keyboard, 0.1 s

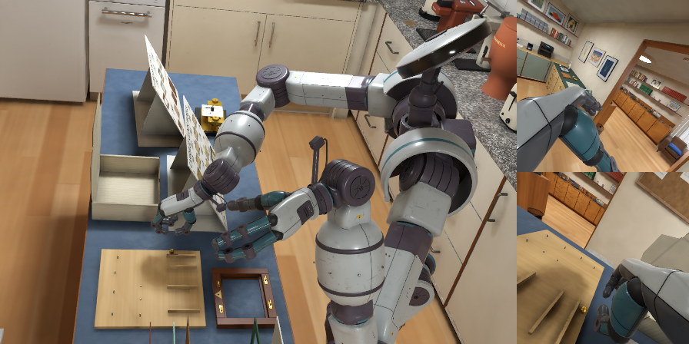R -72 1331 1471, -9 100 -1, -99 -9 -14, 6, tips 24 39 134, 26 77 135, 8 54 93. L 63 787 912, -90 44 8, 14 11 98, 119, tips 21 14 152, 30 -130 154, 6 -130 154. Base. Camera 1396, 9 58 81, 99 -15 0

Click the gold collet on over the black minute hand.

R> d2 f8 s6 x1
